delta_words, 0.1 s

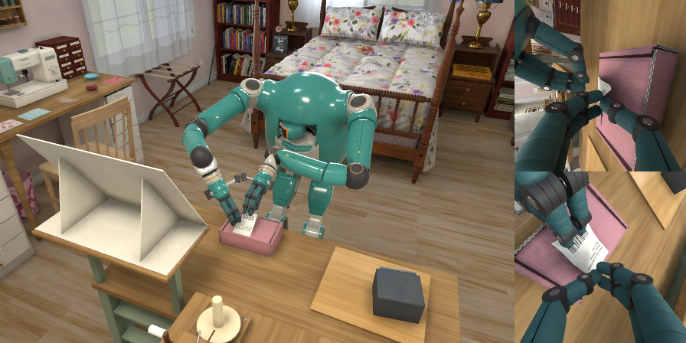R -68 781 970, 45 85 -29, 29 -45 -85, 0, tips 0 -6 145, 12 3 146, -12 3 146. L -23 787 1025, -38 49 -78, 17 87 46, 0, tips 0 8 145, 12 -5 146, -12 -5 146. Base. Camera 884, 0 52 85, 100 -1 0

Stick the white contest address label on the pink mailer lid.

R right 17 down 13 near 3 tipaway 0t500502499i500498499m500498499 L left 1 down 6 tipaway 0 open 1t500494497i500505498m500504498 B500500500
